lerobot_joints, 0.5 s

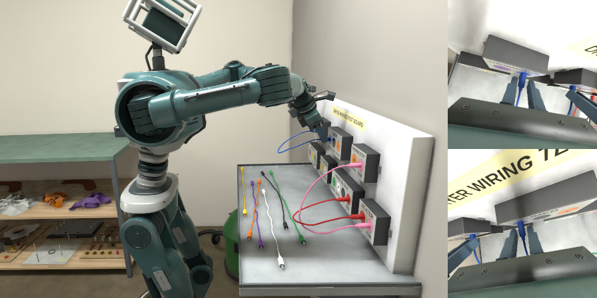R joints 102 10 -101 84 -106 65 -97, 571 47 235, 51 17 -84, -1 -98 -20, 21. L joints 109 47 -110 102 -101 55 -116, 572 184 234, 52 -16 -84, 0 -98 19, 21. Torso joints 470. Base. Camera 263 -964 507, -4 96 -29, 100 3 -4
{"right_j1.pos": 101.6, "right_j2.pos": 10.4, "right_j3.pos": -100.7, "right_j4.pos": 84.0, "right_j5.pos": -106.0, "right_j6.pos": 64.9, "right_j7.pos": -96.5, "right_grip.pos": 19, "left_j1.pos": 108.8, "left_j2.pos": 46.5, "left_j3.pos": -110.4, "left_j4.pos": 102.1, "left_j5.pos": -101.1, "left_j6.pos": 55.3, "left_j7.pos": -116.1, "left_grip.pos": 20, "t1.pos": 470.2, "forward.pos": 0.0, "left.pos": 0.0, "turn_left.pos": 0.0}

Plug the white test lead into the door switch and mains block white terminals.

{"right_j1.pos": 106.8, "right_j2.pos": 14.5, "right_j3.pos": -100.5, "right_j4.pos": 96.8, "right_j5.pos": -105.4, "right_j6.pos": 74.4, "right_j7.pos": -81.0, "right_grip.pos": 19, "left_j1.pos": 115.7, "left_j2.pos": 50.6, "left_j3.pos": -112.2, "left_j4.pos": 113.5, "left_j5.pos": -103.2, "left_j6.pos": 63.8, "left_j7.pos": -101.1, "left_grip.pos": 20, "t1.pos": 468.8, "forward.pos": 0.2, "left.pos": 0.0, "turn_left.pos": 0.0}
